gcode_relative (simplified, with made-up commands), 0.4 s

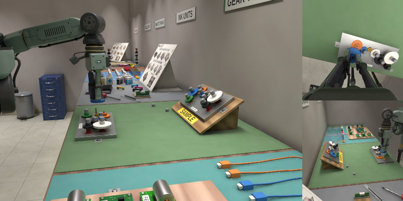R 478 246 917, 0 -1 -100, 26 -97 1, 14. Base. Camera 484 -638 1102, 21 95 -23, 98 -21 0

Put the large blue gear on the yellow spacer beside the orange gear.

G91 G1 X-3.5 Y3.3 Z-9.8 A0.0 B0.0 C0.0 S0.2
